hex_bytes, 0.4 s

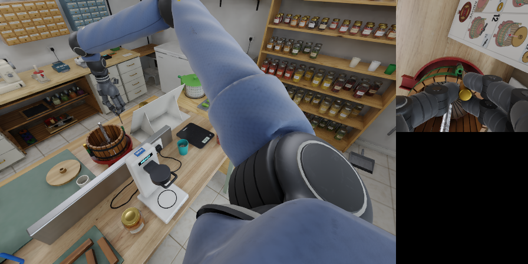R -450 551 754, 1 100 0, 93 -1 -37, 2, tips 0 -14 176, 15 11 178, -15 10 178. Base. Head -53 43. Camera 810, 0 69 73, 100 0 0

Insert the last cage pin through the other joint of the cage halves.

80A808826800800800FFF800800800800800800800800800800800800800800
